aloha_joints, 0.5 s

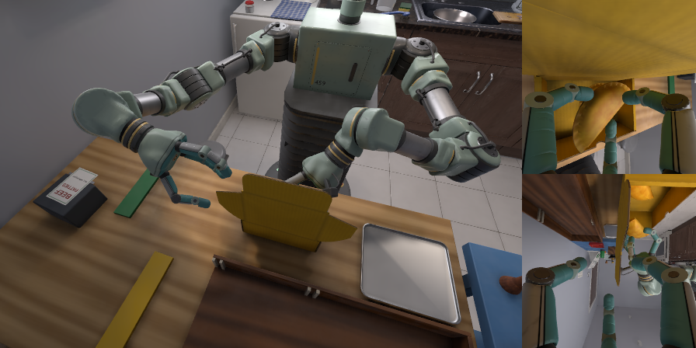R joints 84 29 -39 44 -111 122 10, 643 -185 256, 5 88 -47, -88 25 39, 74, tips 0 -45 147, 39 22 147, -39 22 147. L joints 81 22 -68 103 -142 90 -3, 573 -39 134, 43 -47 -77, 42 -65 64, 51, tips 0 29 137, 32 -14 137, -33 -15 138. Torso joints 267. Base. Camera 876 -21 630, -59 -18 -79, -29 96 0
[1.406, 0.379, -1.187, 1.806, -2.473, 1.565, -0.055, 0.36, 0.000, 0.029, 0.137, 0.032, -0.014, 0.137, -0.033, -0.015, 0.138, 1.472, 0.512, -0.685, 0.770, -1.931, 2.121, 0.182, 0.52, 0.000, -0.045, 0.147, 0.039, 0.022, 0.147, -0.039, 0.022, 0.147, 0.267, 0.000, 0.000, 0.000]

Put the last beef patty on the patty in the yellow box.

[1.271, 0.296, -1.260, 1.767, -2.665, 1.494, 0.063, 0.25, 0.000, 0.030, 0.136, 0.023, -0.013, 0.134, -0.023, -0.013, 0.135, 1.472, 0.513, -0.685, 0.771, -1.931, 2.121, 0.183, 0.52, 0.000, -0.045, 0.147, 0.039, 0.022, 0.147, -0.039, 0.022, 0.147, 0.267, 0.000, 0.000, 0.000]
